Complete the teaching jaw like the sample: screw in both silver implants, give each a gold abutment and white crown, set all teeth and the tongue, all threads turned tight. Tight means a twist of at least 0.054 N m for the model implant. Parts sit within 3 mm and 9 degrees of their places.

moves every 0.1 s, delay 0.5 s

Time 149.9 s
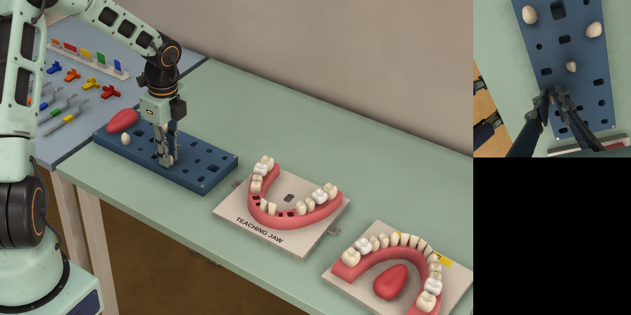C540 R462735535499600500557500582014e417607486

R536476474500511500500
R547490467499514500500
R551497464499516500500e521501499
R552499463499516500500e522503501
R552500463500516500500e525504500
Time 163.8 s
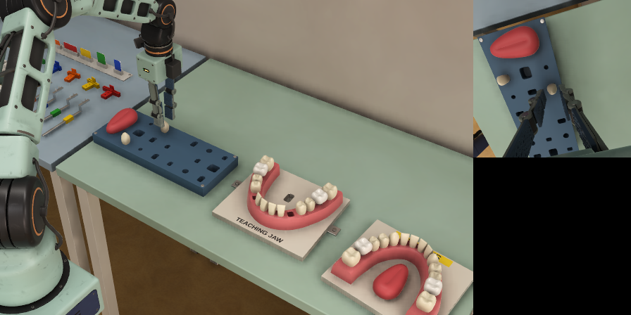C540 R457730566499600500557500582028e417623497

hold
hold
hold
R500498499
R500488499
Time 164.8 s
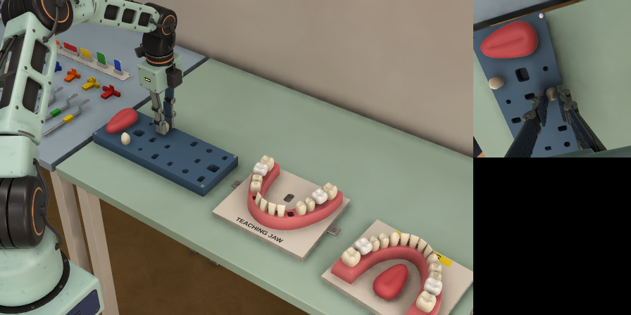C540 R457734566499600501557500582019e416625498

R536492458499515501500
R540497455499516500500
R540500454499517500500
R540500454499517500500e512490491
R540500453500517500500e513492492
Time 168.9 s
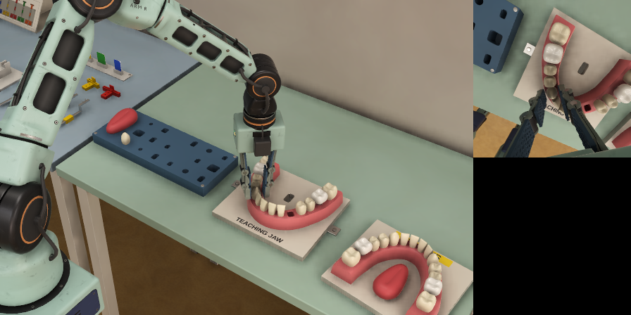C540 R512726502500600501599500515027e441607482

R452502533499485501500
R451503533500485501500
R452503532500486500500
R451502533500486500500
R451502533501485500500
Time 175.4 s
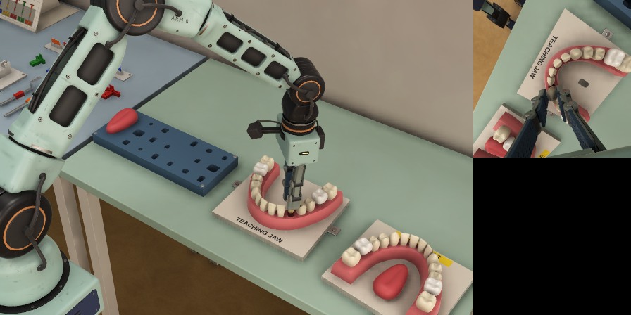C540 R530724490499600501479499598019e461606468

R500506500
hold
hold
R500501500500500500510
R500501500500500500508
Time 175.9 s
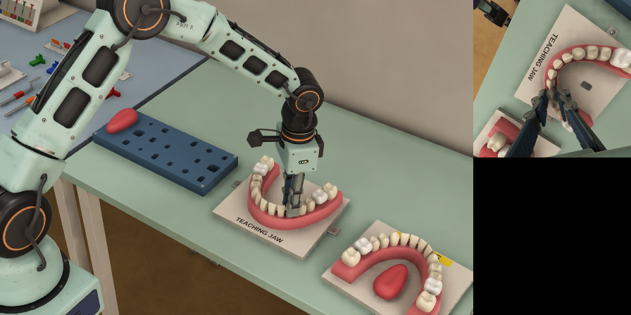C540 R530730490499600501479499598019e463608469

hold
hold
R500493500
R500483500
R496477504500499500500
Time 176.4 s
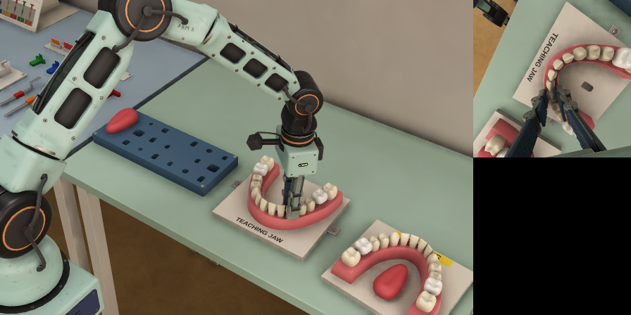C540 R530731490499600501479499598025e463608469

R488479511500497500500
R476487521500495500534
R463495532500492500500
R455500538500490500500
R452501541500490500500
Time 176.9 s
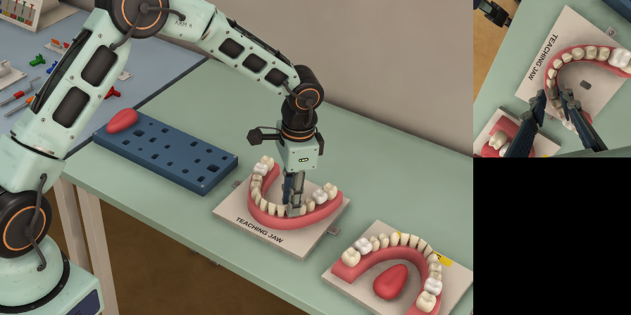C540 R529724491499600501478499598027e461605468

R453501541500490501500e473498513
R453502541500489501500
R453503541500490500500
R452502541500490500500
R453501540500490500500
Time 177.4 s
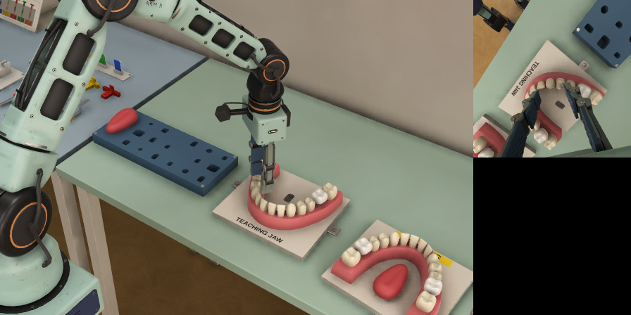C540 R509721508500600501464499593061e448600471

R452502541500489501500
R453502540500490501500
R453503540501490500500
R453502541501489500500
R453502541500490500500
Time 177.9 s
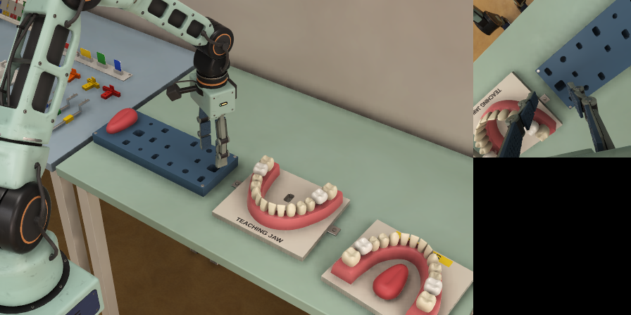C540 R483722530499600500446500584061e434601478

R453502541500490500500
R453502540501490501500
R455502539501490501500
R459504535501491500500e482523517
R467507528501493500500
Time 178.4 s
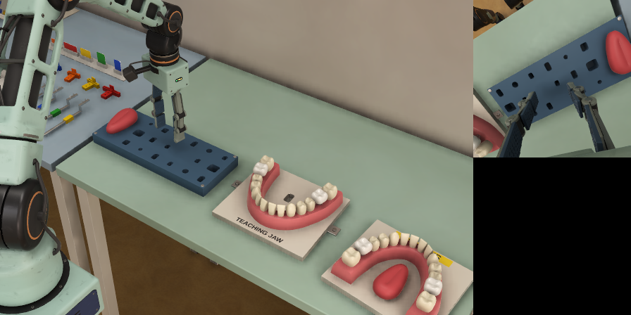C540 R457723553499600500431500572061e424607486

R479509518501495500500
R490508509
hold
hold
hold
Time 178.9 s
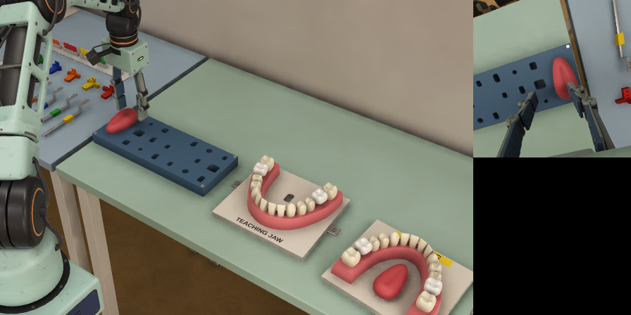C540 R433725572499600500419500559061e415619495

hold
R500504501
R500508501
R501512501
R501513500
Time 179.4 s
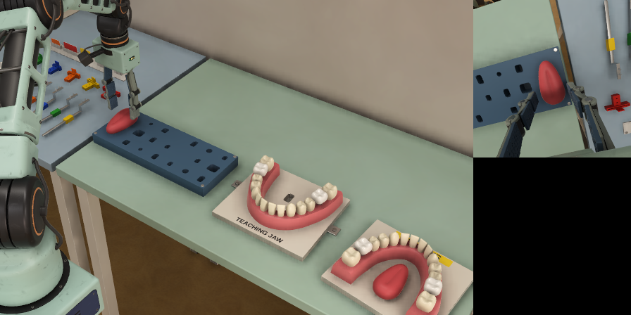C540 R431727574499600500418499557061e414621496

R500512499
R500508500500500500484
hold
R500501500
hold
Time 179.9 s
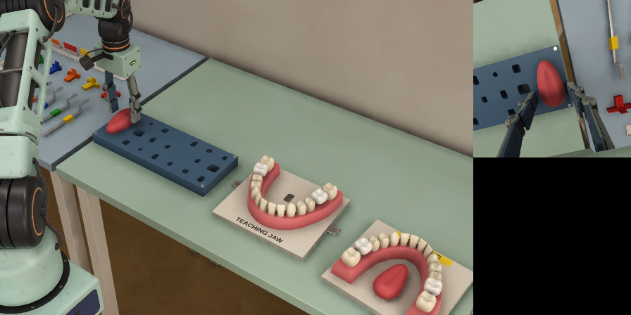C540 R431732575499600500418499557061e414624497

R500499500
R500489500500500500492
R501476499
R508464495
R517460489
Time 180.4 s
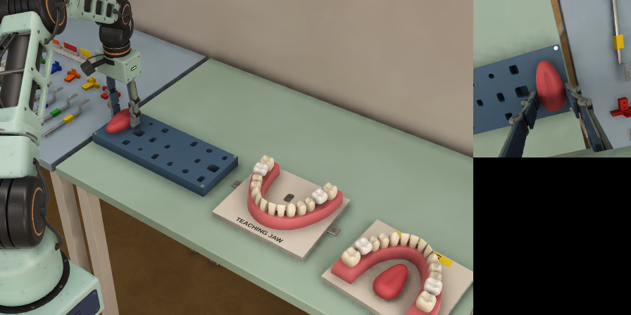C540 R431734575499600500418499557051e414625498

R532470481
R543484474
R549495471
R551499469
R551500468
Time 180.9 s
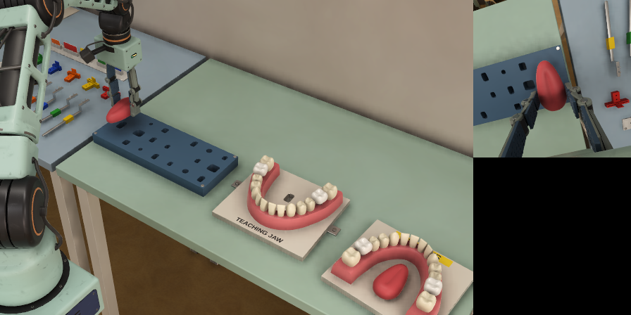C540 R435720573499600501418499557051e416616493

R551499469499500500500
R551499469e521495491
R551500469e521496491
R551500469e523497491
R551500469e524499490
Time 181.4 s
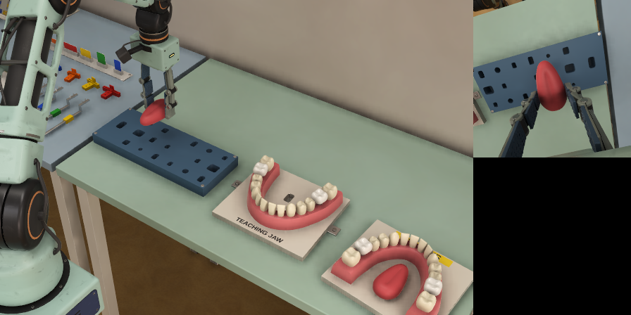C540 R461716557499600501418498557051e428607485

R551500469e524501490
R551500469
R551499469
R550500470
R550500470
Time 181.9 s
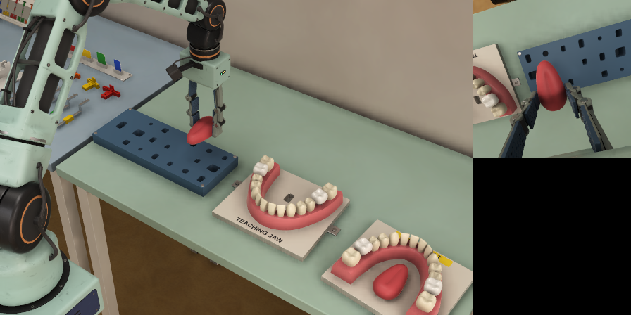C540 R489716540498600500418498557051e441605480

R549501470500500499500
R543504473
R535509479
R521519488
R508527495
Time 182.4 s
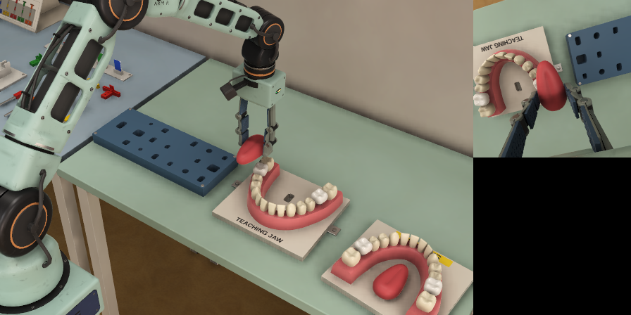C540 R518716523498600500418498557051e456608474

R502525499
R500519501
R499510501
R499503500
hold
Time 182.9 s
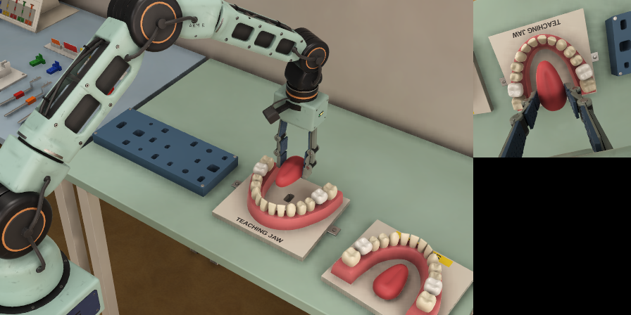C540 R533724513499600501418499557051e467615472

hold
R500505501
R500510501
R500512500
R501509500
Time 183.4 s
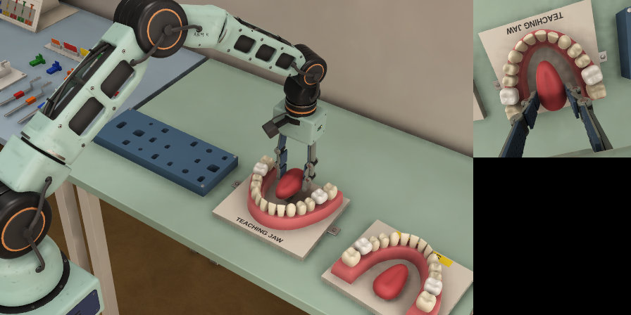C540 R533730513499600501418499557051e468617473

R501508500
R500508500
R500509500
R500508500
R500504500
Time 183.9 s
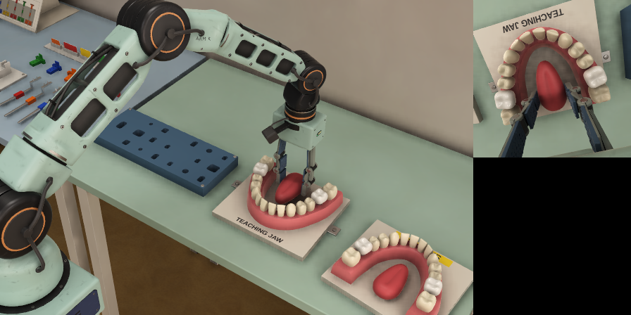C540 R533734513499600501418499557051e469620474

hold
hold
R500503500500500501510
R500503500500500501509
hold
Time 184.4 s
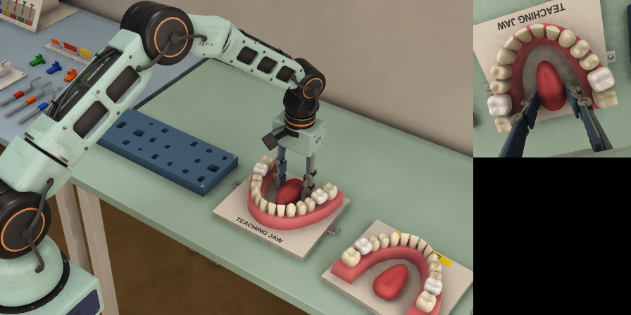C540 R533738514499600501418499557051e470622474

hold
R500492499
R500479500
R499462500e489482496
R499447499
R496442495500500500540
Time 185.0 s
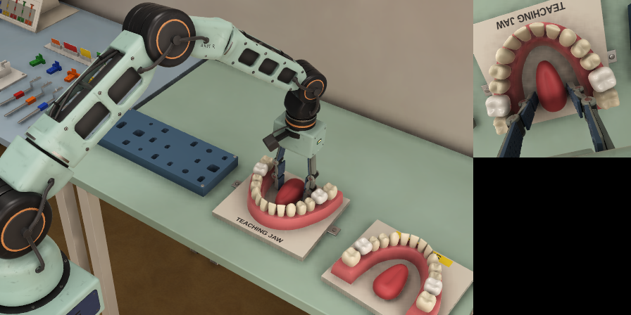C540 R533738514498600501418498557060e470622474

R491445487500500500540
R488458483499500500540
R489472485499500500540
R493486491500500501540
R497495496500500501540
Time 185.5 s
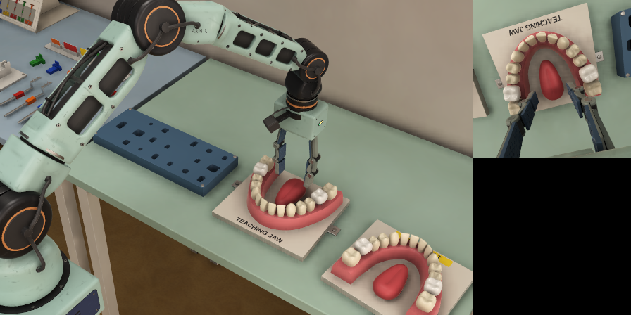C540 R533719513499600501418498557060e464611470

R500500499499500501530
hold
R500500501500500500500
R500500500
hold
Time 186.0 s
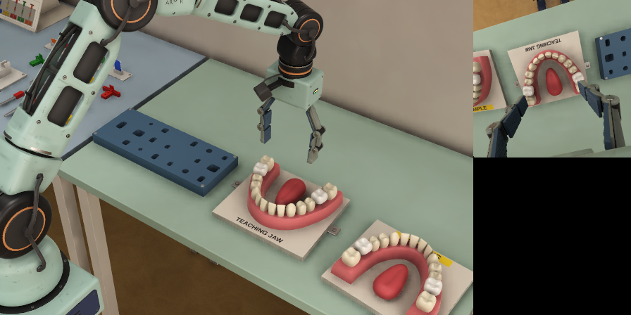C540 R528702506499600501418498557115e458601464

hold
hold
hold
hold
hold
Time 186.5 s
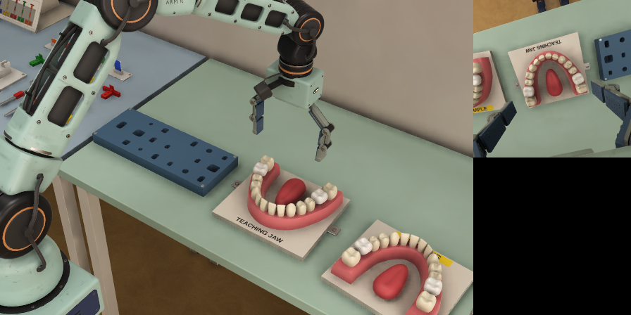C540 R528702506499600501418499557137e458601464

hold
hold
hold
hold
hold
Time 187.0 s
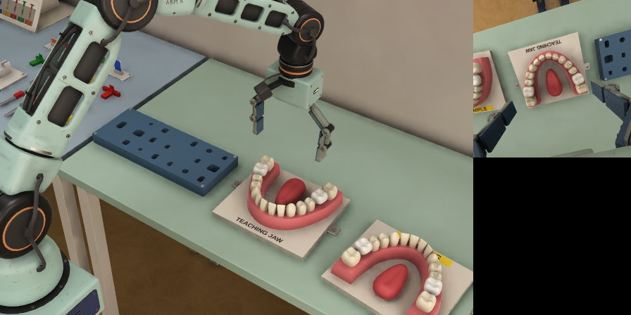C540 R528702506499600501418498557137e458601464

hold
hold
hold
hold
hold
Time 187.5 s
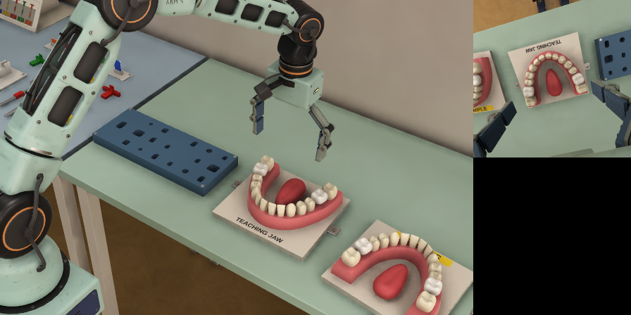C540 R528702506499600501418498557137e458601464

done
